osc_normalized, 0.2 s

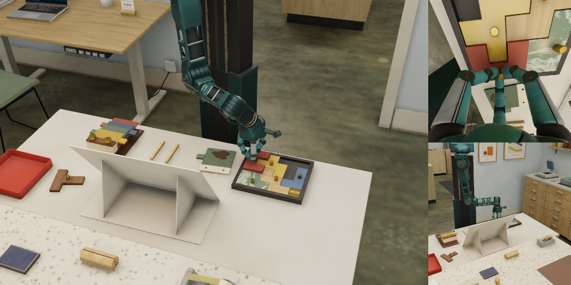R 116 313 889, 2 2 -100, 97 -25 1, 6, tips 0 -11 151, 10 6 152, -9 5 152. Base. Camera 1158 1113 1995, -57 -54 -62, -66 75 -4

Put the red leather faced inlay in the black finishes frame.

[-0.003, 0.003, -0.023, 0.000, 0.000, 0.000, 0.71, 0.000, 0.000, 0.000, 0.000, 0.000, 0.000, 0.000, 0.000, 0.000, 0.000, 0.000, 0.000]
